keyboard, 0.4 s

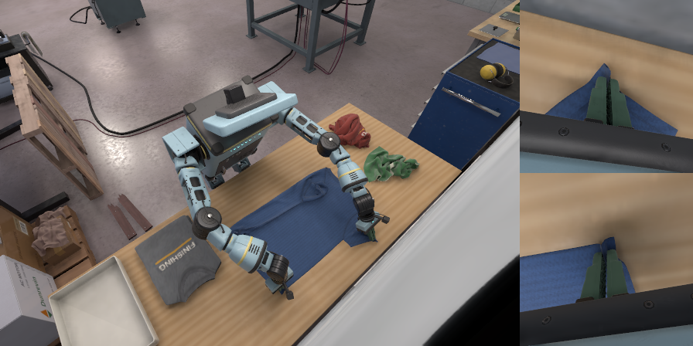R 52 1189 289, 7 99 -8, -78 0 -63, 4. L 492 1187 507, 34 85 -40, -77 1 -64, 3. Base. Camera 1207, -2 80 60, 100 3 0

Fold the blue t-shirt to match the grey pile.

R> a11 r17 w11 k2 l2 x4 L> a25 r31 w30 i2 j1 x3
